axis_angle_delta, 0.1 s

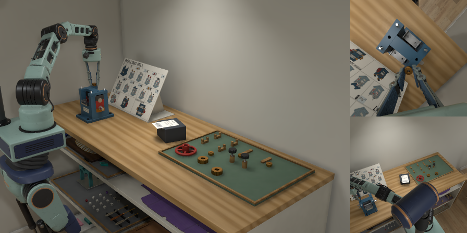R 532 435 188, 0 0 -100, -82 57 -1, 25. Base. Camera -521 -1574 830, 59 72 -36, 77 -63 -1

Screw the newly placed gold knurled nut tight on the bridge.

position: -0.1 0.0 0.0; rotation: 0.81 -0.30 0.51 0.2; gripper: 1.4
base: 0.0 0.0 0.0
